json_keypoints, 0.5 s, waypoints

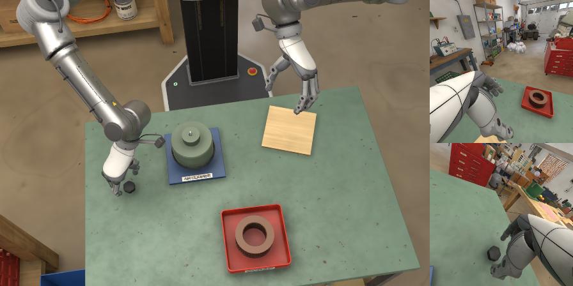R 693 -363 46, 0 0 -100, 71 -71 0, 39, tips 12 12 134, 16 87 136, 7 47 80, -11 43 71. L 654 82 302, 30 -37 -88, -77 -63 0, 79, tips 11 -3 134, 25 -99 136, 6 -99 136, -11 -99 131. Base. Camera 1233 -157 1236, -46 5 -89, 17 98 -4
{"right": {"points": [693.4, -363.3, 165.9, 672.2, -342.7, 45.9, 713.9, -384.3, 45.8], "thumb": [12.3, 12.0, 134.0], "index": [16.2, 87.2, 135.5], "middle": [6.5, 47.0, 80.4], "ring": [-10.9, 43.0, 71.3]}, "left": {"points": [618.3, 125.7, 407.9, 615.7, 50.5, 302.1, 692.7, 113.3, 302.2], "thumb": [10.8, -3.0, 133.8], "index": [25.1, -98.6, 135.9], "middle": [6.5, -98.6, 135.6], "ring": [-11.3, -98.9, 131.3]}, "base": [0.0, 0.0, 0.000]}

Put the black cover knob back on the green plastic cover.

{"right": {"points": [693.2, -363.7, 140.1, 671.4, -350.9, 20.0, 714.9, -378.3, 20.2], "thumb": [12.5, 15.6, 134.0], "index": [16.2, 78.1, 135.6], "middle": [6.5, 46.3, 80.3], "ring": [-10.9, 43.0, 71.4]}, "left": {"points": [618.6, 125.4, 407.8, 615.9, 50.1, 302.0, 693.0, 113.0, 302.1], "thumb": [11.1, -3.0, 133.8], "index": [25.1, -98.8, 135.8], "middle": [6.5, -98.4, 135.6], "ring": [-11.3, -99.3, 131.2]}, "base": [0.1, 0.1, 0.000]}
